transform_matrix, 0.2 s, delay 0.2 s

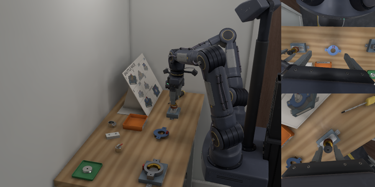R 404 -245 957, 0 0 -100, -50 -86 0, 36. L 343 -31 1062, 0 0 -100, 0 100 0, 110. Base. Camera -4 1431 1737, 32 -86 -40, -94 -34 0
right matrix: 0.864 -0.504 0.000 0.404 -0.504 -0.864 0.002 -0.245 -0.001 -0.002 -1.000 0.957; gripper: 0.036
left matrix: -1.000 0.000 -0.001 0.343 0.000 1.000 -0.001 -0.031 0.001 -0.001 -1.000 1.062; gripper: 0.110
base: 0.000 0.000 0.000

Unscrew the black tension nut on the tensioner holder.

right matrix: 0.118 -0.993 0.001 0.405 -0.993 -0.118 0.003 -0.245 -0.003 -0.001 -1.000 0.958
